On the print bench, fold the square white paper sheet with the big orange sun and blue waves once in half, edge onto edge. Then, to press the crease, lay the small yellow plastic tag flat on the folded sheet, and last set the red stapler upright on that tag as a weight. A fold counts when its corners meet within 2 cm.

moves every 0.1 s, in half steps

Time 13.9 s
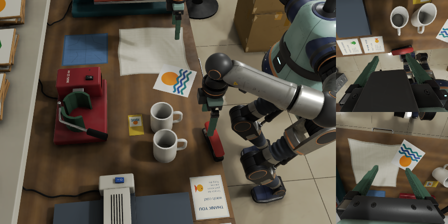C553 R516729527500600501510501400080e565679578 L537714406500600500490500599080e603665381

hold
R500506500 L500506500
R500518500e500518500 L500518500e500518500
R500534500e500536500 L500534500e500536500
R500546500e500544500 L500546500e500544500
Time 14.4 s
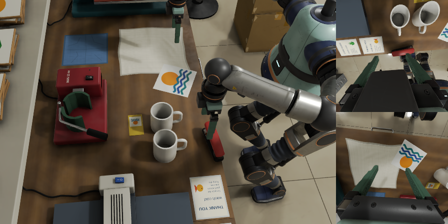C553 R516733527500600501510501400080e565683578 L537719406500600500490500599080e603669381

R500552500e499546502 L500554500e501546498
R500548500e499544502 L500548500e501544498
R500540500e500540500 L500540500e500540500
R500538500e500540500 L500538500e500540500
R500534500e501538498 L500534500e499538502
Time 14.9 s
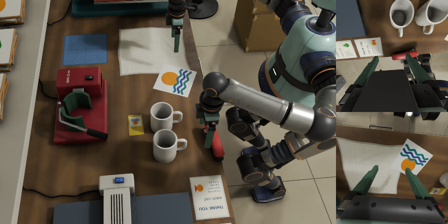C553 R516747527500600501510501400080e565695578 L537732406500600500490500599080e603681381

R500522500e501528498 L500520500e500530504
L500504500
hold
hold
hold
hold
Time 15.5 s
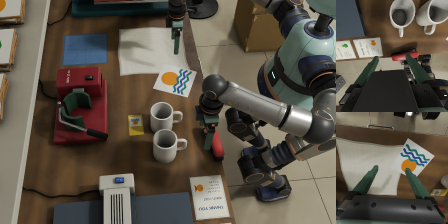C553 R516748527500600501510501400080e565699578 L537734406500600500490500599080e603685381

R500500494500526500500 L503494475
R500500485498552499495 L505486450
R499504476500562500500 L507478432
R498510471500566500500 L508476426
R500516468500568500500 L506480436
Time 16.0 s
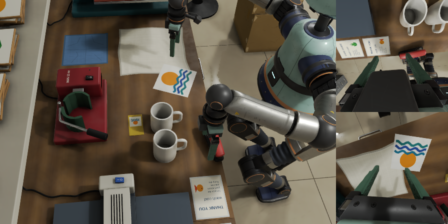C553 R516749523500600500473500404075e564698575 L538730395500600500490500599080e606686378

R501520466500568500500 L504486452e508496497
R501520466500566500500 L503494475
R501520464498566499500
R499522463498566499500
R499524465500568500500
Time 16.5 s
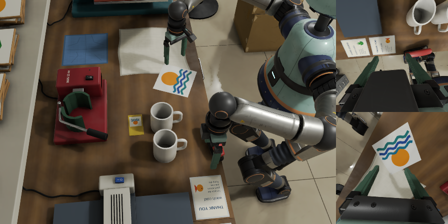C553 R516755513500600500417500444075e561699568 L539728387500600500490500599080e608686378

R499524465500568500500
R500522468500566500500
R500524468500568500500e496496473
R499524470500566500500e497498475
R499520476500562500500
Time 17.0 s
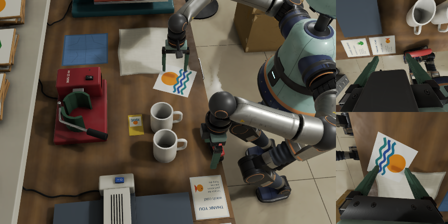C553 R516761504500600500400500505075e560700560 L539728387500600500490500599080e608686378

R500518485500552500500
R500512494500530500500
R501504498
hold
hold
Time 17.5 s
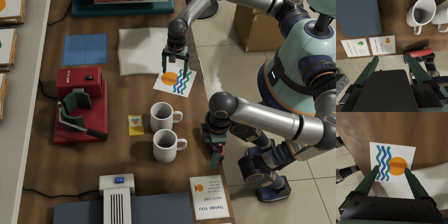C553 R516764502500600500405500530075e559701558 L539728387500600500490500599080e608686378

R506520507497500497500
R510542513497502492500
R507544509
R503534503
R500524500
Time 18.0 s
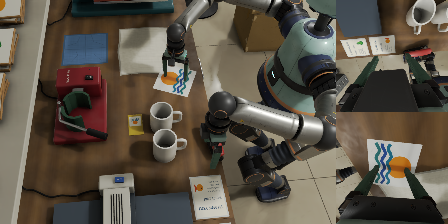C553 R518772503504600499405504530075e559705560 L539728387500600500490500599080e608686378

R500520500
R500512500
L498500499
hold
hold
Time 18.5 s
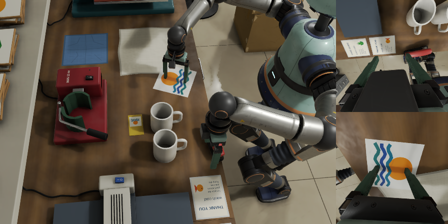C553 R518774503503600499405503531075e559706560 L539727387500600500490500599080e608686378

R500508500502500505500
R500506500504500512500
R500504500503500510500 L500500500
hold
hold
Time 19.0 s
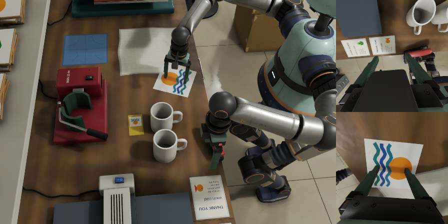C553 R518774503496600501405496531075e559705561 L539727387500600500490500599080e608686378

R500512500500500496500
R500516500498500493500
R502516501
R502514501500500500490
R500514500501500498490
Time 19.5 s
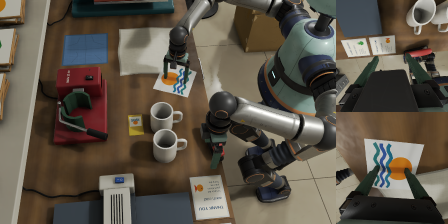C553 R518774503500600500405500531070e559706561 L539727387500600500490500599080e608686378

hold
R502514501500498500503
R502514501500498500494
R502514501501500498490
hold
